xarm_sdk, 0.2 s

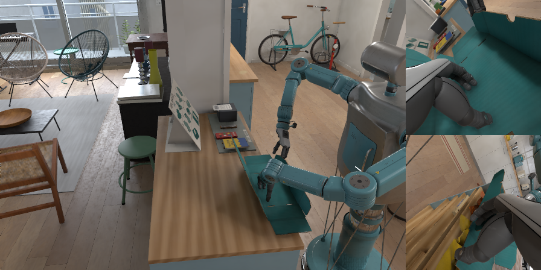R 410 -198 884, 36 0 -93, -2 100 -1, 62, tips 15 8 124, 21 85 126, 4 85 125. L 539 53 877, 0 0 -100, -2 100 0, 61, tips 16 -8 125, 21 -84 126, 4 -85 125. Base. Camera 877 1012 1737, -7 -86 -50, -100 9 -2
right.set_servo_cartesian([410.2, -197.6, 883.9, -179.7, 21.3, -178.5])
right.set_gripper_position(548)
right.move_thumb(15.4, 8.4, 124.2)
right.move_index(20.8, 85.0, 125.5)
right.move_middle(4.5, 85.4, 125.0)
left.set_servo_cartesian([539.3, 53.0, 877.4, -179.8, 0.1, -178.9])
left.set_gripper_position(542)
left.move_thumb(15.6, -8.4, 124.8)
left.move_index(21.3, -84.2, 125.8)
left.move_middle(4.1, -85.0, 125.3)
base.move(0.0, 0.0, 0.0)

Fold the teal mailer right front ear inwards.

right.set_servo_cartesian([445.7, -178.3, 889.8, -179.8, 16.3, -178.5])
right.set_gripper_position(551)
right.move_thumb(15.6, 8.0, 124.2)
right.move_index(20.9, 85.2, 125.5)
right.move_middle(4.3, 85.6, 125.0)
left.set_servo_cartesian([539.3, 54.6, 861.7, -181.0, 0.0, -178.7])
left.set_gripper_position(576)
left.move_thumb(15.2, -8.9, 124.7)
left.move_index(19.3, -90.2, 125.3)
left.move_middle(3.7, -88.1, 126.2)
base.move(-0.1, 0.1, 0.0)
